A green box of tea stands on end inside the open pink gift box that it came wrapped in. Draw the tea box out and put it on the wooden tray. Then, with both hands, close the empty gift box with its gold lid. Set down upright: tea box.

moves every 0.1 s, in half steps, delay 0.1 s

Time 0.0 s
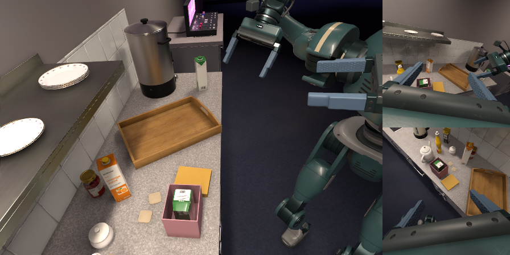C541 R527577402452578459424487563110e570567490 L546552339413517547548502588110e610606276

hold
R496504496
R491510489499498499500
R482522478494496497500
R472536466491494495500
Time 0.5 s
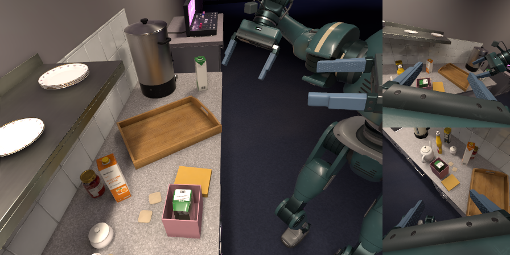C541 R526579400453578458423488563110e570567490 L546552339413517547548502588110e610606276

R460550452490490493500
R449558440487488493500
R444564434488488492500
R442564433491488492500
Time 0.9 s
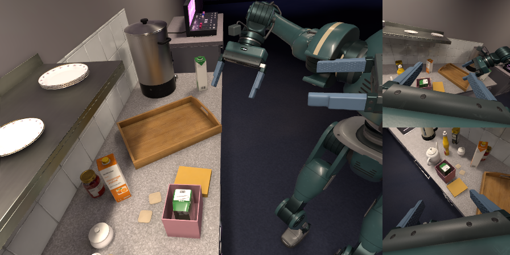C541 R516591389461576448418497558110e563567488 L546552339413517547548502588110e610606276

R442566430497488492500
R443564431504486490500
R443564431511486488500
R443562431519486488500
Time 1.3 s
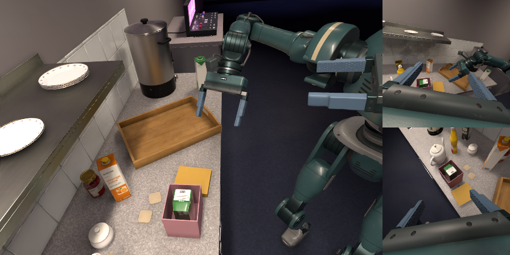C541 R504605375472579445413503549110e544573478 L546552339413517547548502588110e610606276

R448556436525484488500
R455550442529484489460e425546390
R461542451534486490460
R469532457537488493461
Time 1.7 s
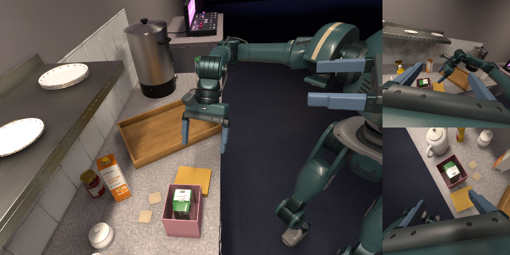C541 R494618362486590460408503539099e525586457 L546552339413517547548502588110e610606276

R474526463537488493500
R476524467534488493500
R476522470534488493500
R476522470537488493500
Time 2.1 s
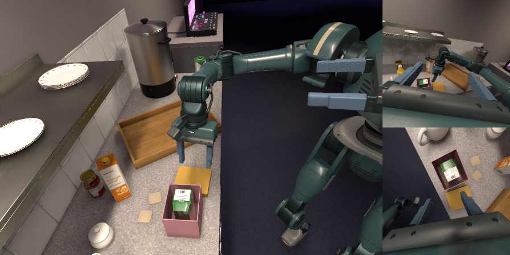C541 R488624354494599484405499531065e516589434 L546552339413517547548502588110e610606276

R476524467537488493500
R478526468534488493500
R476526470534488493500e503472397
R475526468535488492500
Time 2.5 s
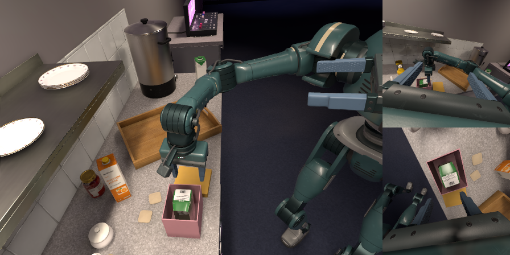C541 R483629347500599511402498521065e514587412 L546552339413517547548502588110e610606276

R475524471531490493500
R479528478525490493500
R484524485518492495500
R490516491511496497500
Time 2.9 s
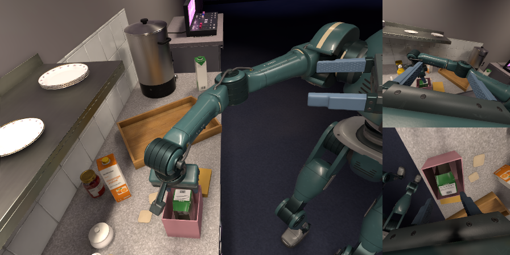C541 R478634342504594533401500513065e518583388 L546552339413517547548502588110e610606276

R494510495506498500500
R496506499
R497504500500500500500
hold
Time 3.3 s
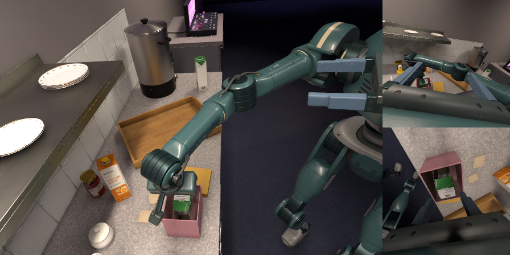C541 R477635341504593537401500511065e522583380 L546552339413517547548502588110e610606276

hold
hold
R500502500
R500510503
R500520506
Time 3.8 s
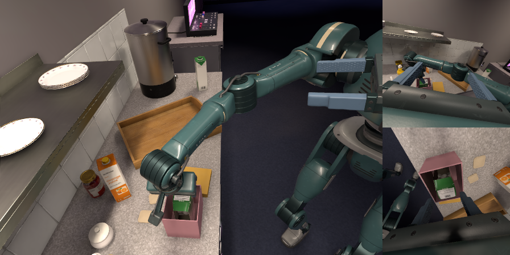C541 R477636341504593537401500511065e522583379 L546552339413517547548502588110e610606276

R500534508501500501500
R502544507
R500546506
R500544503
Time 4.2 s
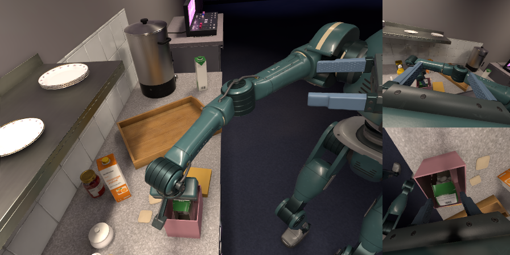C541 R477644342504593537401499511065e522586381 L546552339413517547548502588110e610606276

R500534503
R501524501
R500512500
hold
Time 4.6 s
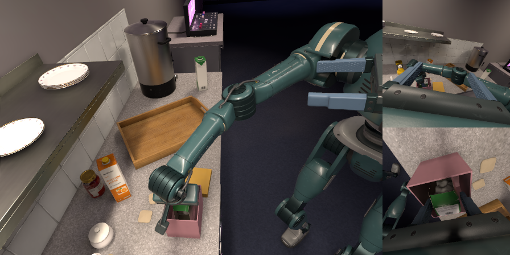C541 R477650343504593537401499511065e522590381 L546552339413517547548502588110e610606276

hold
R500500500500500500497
R500500500500500500496
R500500500500500500497
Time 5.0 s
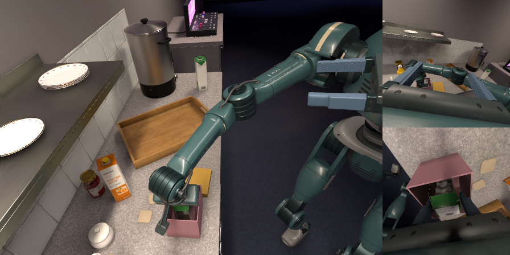C541 R477650343504593537401499511061e523590380 L546552339413517547548502588110e610606276

hold
R500500500500500500497
hold
R500500500500500500497
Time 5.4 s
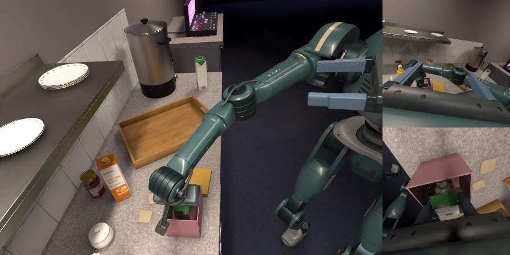C541 R477650343504593537401499511056e523590380 L546552339413517547548502588110e610606276

hold
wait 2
R500490500
R500476500
R500452500
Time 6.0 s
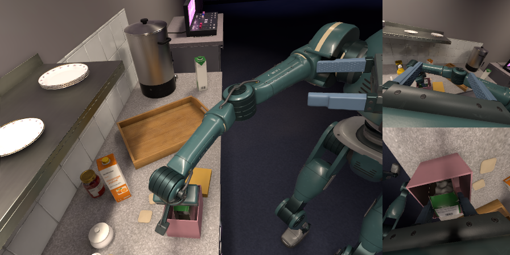C541 R477650343504593537401499511054e523590381 L546552339413517547548502588110e610606276

R500434500
R499418501
R500412503
R496416507492498500500
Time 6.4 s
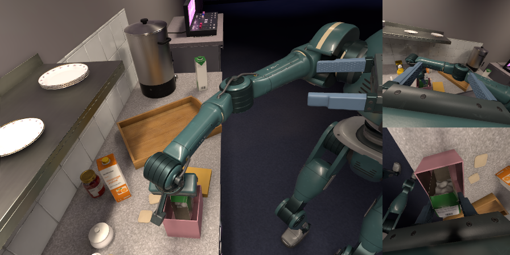C541 R477637343504593537401499511054e521584383 L546552339413517547548502588110e610606276

R492424514480500501500
R488450522470500503500e472476586
R485474525465500503500e473492597
R484488526463502501500e483502598
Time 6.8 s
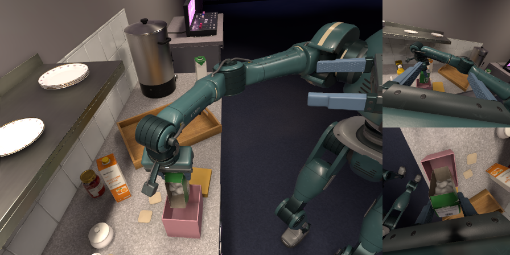C541 R476622346502597525401500511054e516577394 L546552339413517547548502588110e610606276

R483494525462502500500e487510594
R484496523462500503500e494516587
R485498525462500503500
R485500525462500500500
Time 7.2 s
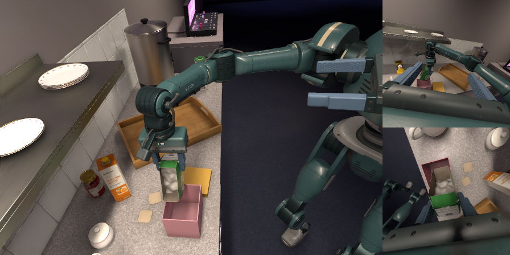C541 R472620351501600496401501511054e513578415 L546552339413517547548502588110e610606276

R483500525462500500500
R483498525462500503500
R484496526462500503500e517526570
R486498527463500501500
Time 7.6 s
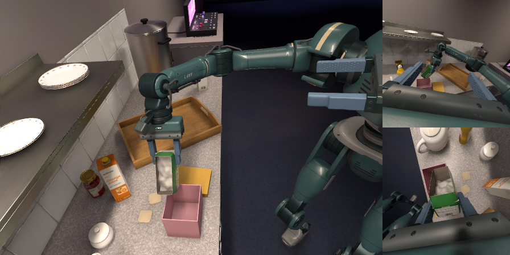C541 R469620356500595468401503510054e515583432 L546552339413517547548502588110e610606276

R484500529463500501500
R484498529462500503500
R483498530462500503500
R482498535462500503500
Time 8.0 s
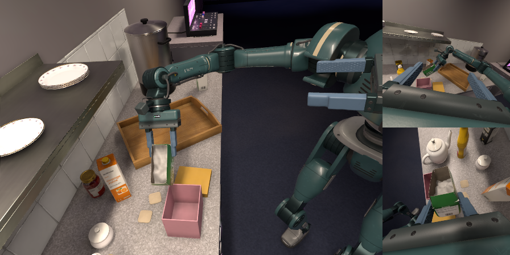C541 R465620362498582443401504509054e519588446 L546552339413517547548502588110e610606276

R480500539463502501500
R480502542463502501500
R479504546462502503500
R478506553462504503500
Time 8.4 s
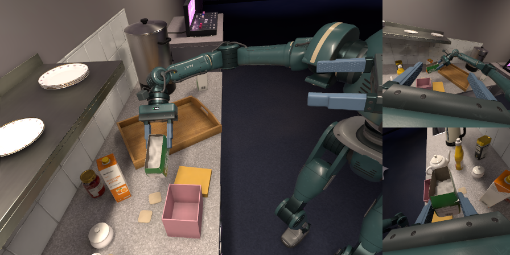C541 R461621370496563422401505509054e525590456 L546552339413517547548502588110e610606276

R476508562463508504500
R472514575465512506500
R469522586468514506500
R468532593478518504500
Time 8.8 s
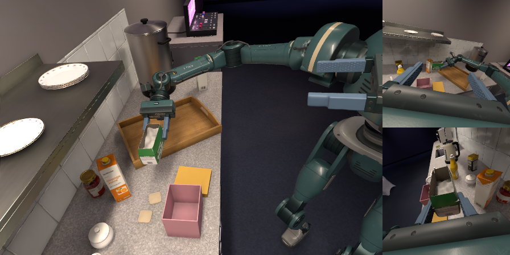C541 R456623384490540409401505514054e531592463 L546552339413517547548502588110e610606276

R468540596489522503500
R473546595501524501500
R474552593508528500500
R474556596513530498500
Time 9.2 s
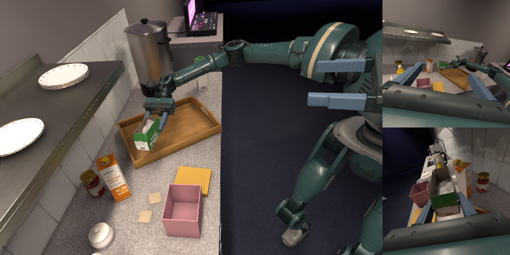C541 R450632405474531408404504528054e535593468 L546552339413517547548502588110e610606276

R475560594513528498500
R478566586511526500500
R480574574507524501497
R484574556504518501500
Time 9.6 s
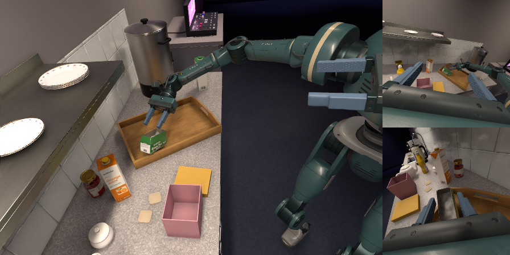C541 R445645426456539419412501548053e537592471 L546552339413517547548502588110e610606276

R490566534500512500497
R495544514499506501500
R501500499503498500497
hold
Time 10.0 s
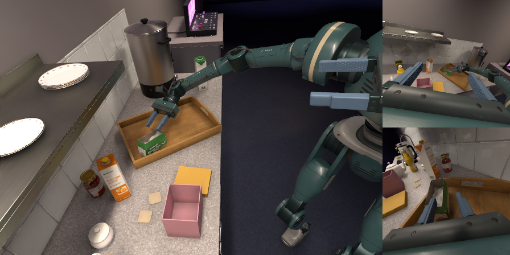C541 R443654433448536423417501556047e537601467 L547552339413517547548502588110e610606276

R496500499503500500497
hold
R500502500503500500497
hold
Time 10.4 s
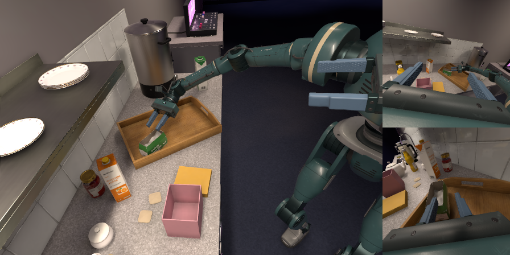C541 R442653433449537423417501556041e537599468 L547552339413517547548502588110e610606276

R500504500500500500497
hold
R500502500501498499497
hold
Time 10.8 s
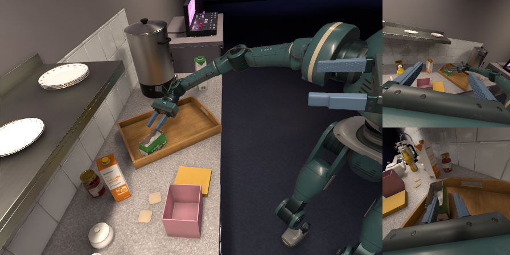C541 R442653433449537423417501556036e537599468 L546552339413517547548502588110e610606276

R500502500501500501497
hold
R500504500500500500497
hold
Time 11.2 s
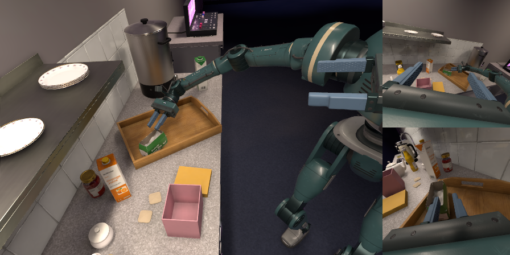C541 R442653433449538423417500555030e537599468 L546552339413517547548502588110e610606276

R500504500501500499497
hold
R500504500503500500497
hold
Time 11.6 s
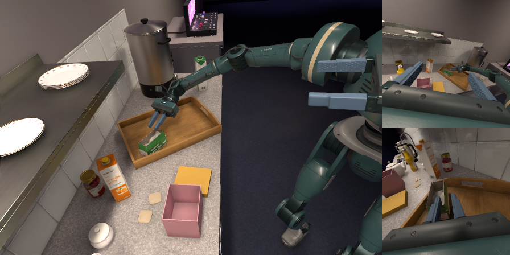C541 R442653433449538423417501555024e537599468 L546552339413517547548502588110e610606276

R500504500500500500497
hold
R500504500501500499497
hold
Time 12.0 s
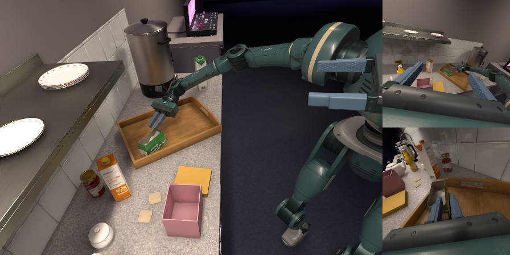C541 R442653433449537423417501555018e537599468 L546552339413517547548502588110e610606276

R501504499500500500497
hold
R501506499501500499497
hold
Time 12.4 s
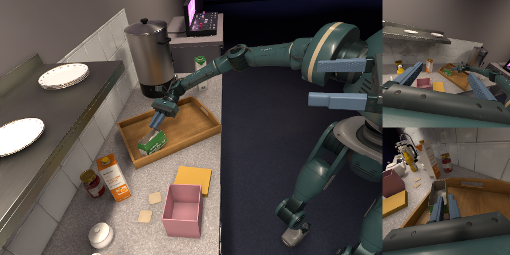C541 R442653433449537423417501556013e537599469 L546552339413517547548502588110e610606276

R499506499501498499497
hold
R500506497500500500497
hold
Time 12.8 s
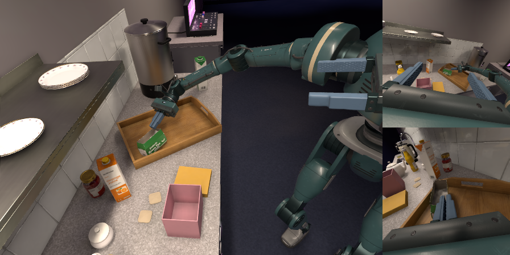C541 R442653433449538422416501555003e537599468 L547552339413517547548502588110e610606276

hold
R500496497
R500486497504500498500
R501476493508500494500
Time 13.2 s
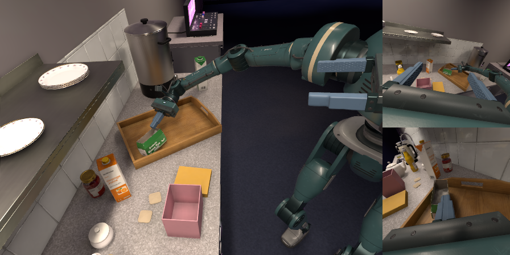C541 R442653433449538423417501555000e537598469 L546552339413517547548502588110e610606276

R504474490515500489540
R507484487523500483540
R508494486529502480540
R511502485532502480540
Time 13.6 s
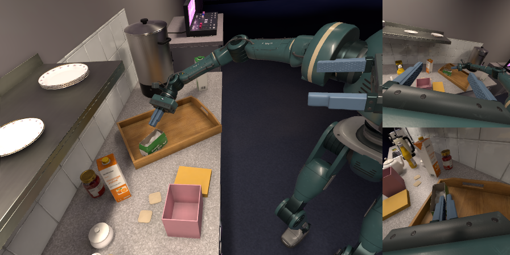C541 R443648431452550428417501556009e538589472 L546552339413517547548502588110e610606276

R509504487532502480540
R509504487530502479540
R508502488530502479536
R508502491528502482500
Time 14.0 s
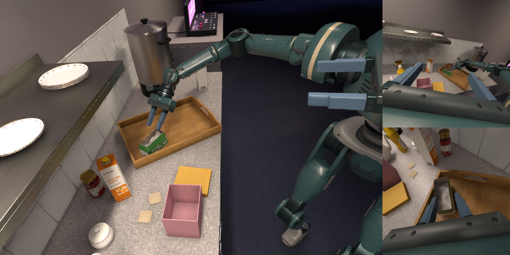C541 R445649428460571442418500557045e537585472 L546552339413517547548502588110e610606276

R505502494524502486500
R504502496517502491500
R501502499510502495500
R501502501506500497500
